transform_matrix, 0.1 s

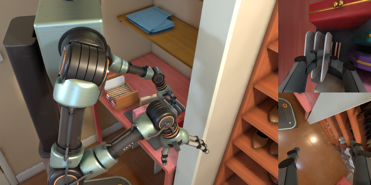R 362 -266 398, 41 0 -91, 91 -5 41, 126, tips 0 -75 146, 12 74 147, -12 74 147. L 475 280 92, 36 -5 -93, -84 -45 -30, 2, tips 0 10 146, 12 -9 147, -12 -9 147. Base. Camera 112 -795 1185, 13 74 -66, 99 -17 0
right matrix: 0.043 0.913 0.406 0.362 0.999 -0.048 0.002 -0.266 0.021 0.405 -0.914 0.398; gripper: 0.126; thumb: 0.000 -0.075 0.146; index: 0.012 0.074 0.147; middle: -0.012 0.074 0.147
left matrix: 0.398 -0.842 0.363 0.475 -0.894 -0.445 -0.052 0.280 0.206 -0.304 -0.930 0.092; gripper: 0.002; thumb: 0.000 0.010 0.146; index: 0.012 -0.009 0.147; middle: -0.012 -0.009 0.147
base: 0.000 0.000 0.000

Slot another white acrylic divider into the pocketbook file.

right matrix: 0.043 0.913 0.405 0.362 0.999 -0.048 0.001 -0.266 0.020 0.405 -0.914 0.398
left matrix: 0.399 -0.843 0.362 0.475 -0.894 -0.445 -0.052 0.280 0.206 -0.303 -0.931 0.091; gripper: 0.001; thumb: 0.000 -0.008 0.137; index: 0.012 0.003 0.141; middle: -0.012 0.003 0.141
